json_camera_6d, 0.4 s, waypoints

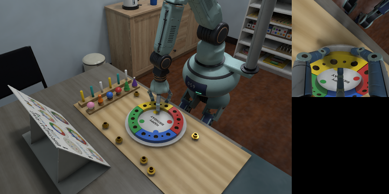R 68 32 1079, 1 78 63, 78 39 -50, 64, tips 0 -39 146, 33 20 146, -37 21 146. Base. Camera 744, 0 -78 -63
{"arm": {"position": [0.068, 0.032, 1.079], "rotation": [0.630, -0.494, 0.599, 0.777, 0.388, -0.497], "gripper": 0.064, "thumb": [0.000, -0.039, 0.146], "index": [0.033, 0.020, 0.146], "middle": [-0.037, 0.021, 0.146]}, "base": [0.000, 0.000, 0.000]}

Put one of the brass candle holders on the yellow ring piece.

{"arm": {"position": [0.068, 0.024, 1.072], "rotation": [0.630, -0.495, 0.599, 0.777, 0.388, -0.496], "gripper": 0.065, "thumb": [0.000, -0.042, 0.146], "index": [0.035, 0.021, 0.147], "middle": [-0.035, 0.020, 0.146]}, "base": [0.000, 0.000, 0.000]}
